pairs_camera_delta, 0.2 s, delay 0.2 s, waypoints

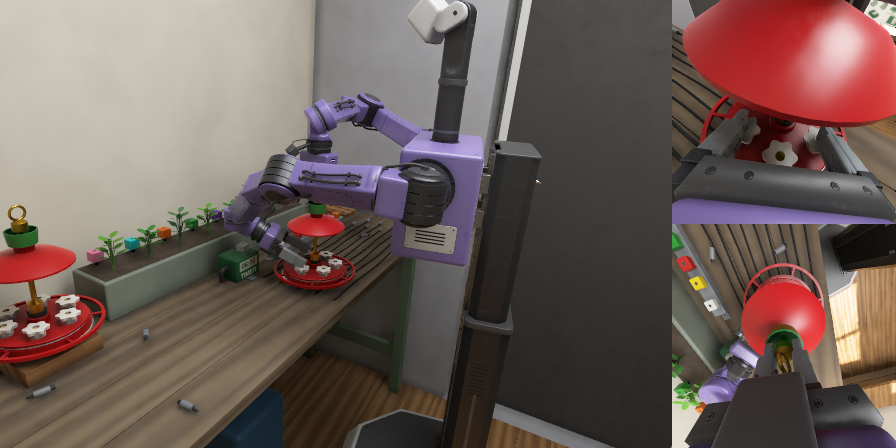R -52 -74 1184, -6 94 33, 79 24 -56, 24. L -94 87 1243, 86 50 13, -5 33 -94, 94. Base. Camera 1381, 5 -94 -33

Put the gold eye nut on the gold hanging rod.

R: position x=+0 y=+1 z=+0 rotation rx=-3.1 ry=+53.8 rz=+19.2 grip=-7 | L: position x=-1 y=+3 z=+2 rotation rx=+0.0 ry=-0.2 rz=+0.3 | base forward=+0 left=+0 turn_left=+0.0
